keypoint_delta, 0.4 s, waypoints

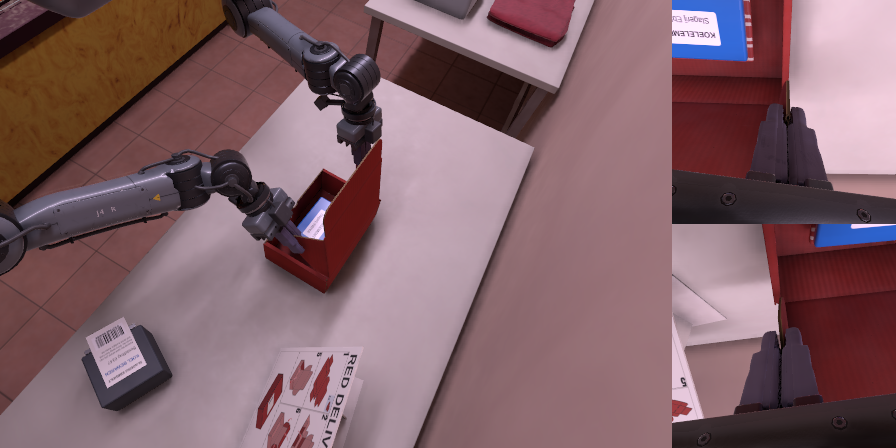R -12 762 370, 60 75 -29, 42 2 91, 6. L 123 734 580, 18 98 -12, 64 -2 77, 5. Base. Camera 1732, 8 87 48, 100 -9 0

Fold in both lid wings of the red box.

R490532541508469466510467450 L457523510530488480544486483 B500500500
